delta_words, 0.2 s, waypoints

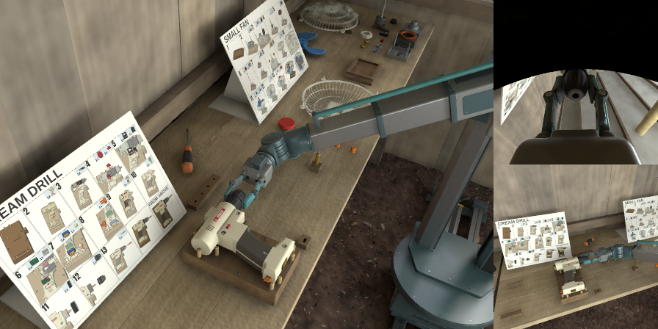R 18 847 806, -46 0 -89, 89 0 -46, 39. Base. Camera 920, 3 67 74, 100 -5 0

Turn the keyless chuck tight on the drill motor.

R up 1 near 1 tipaway 0 close 10 B500500500
